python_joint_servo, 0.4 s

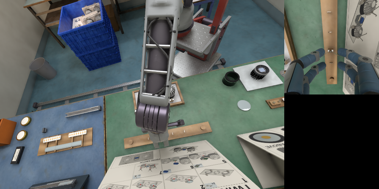R joints -28 48 82 0 51 -23, 858 311 83, -1 0 -100, 63 78 -1, 28, tips 19 -22 147, 18 22 146, -18 22 146, -18 -22 146. Torso joints 412. Base. Camera 926 407 655, -25 -43 -87, -66 73 -17
arm.servo_j([-0.495, 0.842, 1.423, 0.000, 0.886, -0.396])
arm.gripper.move(0.028)
arm.move_thumb(0.019, -0.022, 0.147)
arm.move_index(0.018, 0.022, 0.146)
arm.move_middle(-0.018, 0.022, 0.146)
arm.move_ring(-0.018, -0.022, 0.146)
torso.move(0.412)
base.move(0.000, 0.000, 0.000)

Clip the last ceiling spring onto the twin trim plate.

arm.servo_j([-0.490, 0.870, 1.447, -0.001, 0.824, -0.392])
arm.move_thumb(0.019, -0.023, 0.147)
arm.move_index(0.018, 0.023, 0.146)
